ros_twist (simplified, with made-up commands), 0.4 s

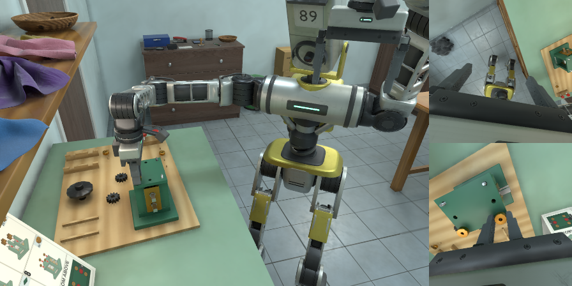R 461 -376 992, 0 0 -100, 85 53 0, 24. L 392 95 1305, 0 0 -100, 0 -100 0, 110. Base. Camera 969 80 1486, -78 -35 -51, -40 91 0

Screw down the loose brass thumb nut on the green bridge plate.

right_twist: {linear: {x: -0.001, y: -0.001, z: 0.000}, angular: {x: 0.00, y: -0.01, z: -2.23}}
right_gripper: {position: 0.000}
left_twist: {linear: {x: 0.000, y: 0.000, z: 0.000}, angular: {x: 0.00, y: 0.00, z: 0.00}}
left_gripper: {position: 0.110}
cmd_vel: {linear: {x: 0.000, y: 0.000}, angular: {z: 0.000}}
